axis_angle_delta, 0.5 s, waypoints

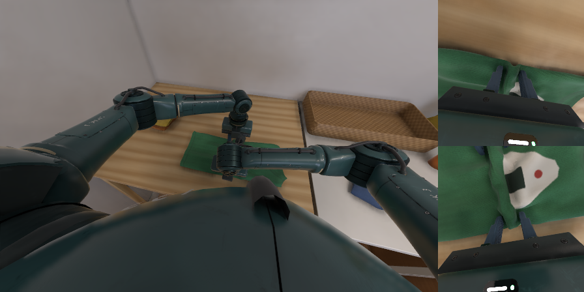R 365 42 778, 34 1 -94, 3 -100 0, 35. L 506 49 777, 0 0 -100, 3 -100 0, 35. Base. Head 14 53. Camera 100 18 1275, 59 15 -79, 25 -97 0

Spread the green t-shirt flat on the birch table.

right position: 0.0 0.0 -0.4; rotation: -0.55 0.83 0.04 0.5; gripper: 2.9
left position: 0.0 0.1 -0.5; rotation: -0.75 -0.65 -0.09 0.4; gripper: 2.8
